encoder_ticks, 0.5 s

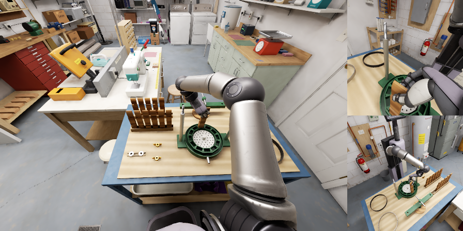R joints 121 22 27 69 -58 -103 -148, 495 -306 1055, 11 -58 -81, -99 -2 -12, 5, tips 14 19 106, 17 37 97, 4 37 97, -8 34 55. Torso joints 828. Base. Head -16 47. Camera 127 -23 1500, 65 -18 -73, -27 -96 0
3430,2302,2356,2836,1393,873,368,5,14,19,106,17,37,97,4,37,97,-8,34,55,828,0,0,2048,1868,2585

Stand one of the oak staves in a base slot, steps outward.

3410,2300,2353,2834,1393,891,375,0,13,26,104,17,36,97,4,34,94,-8,34,56,827,0,0,2048,1868,2585
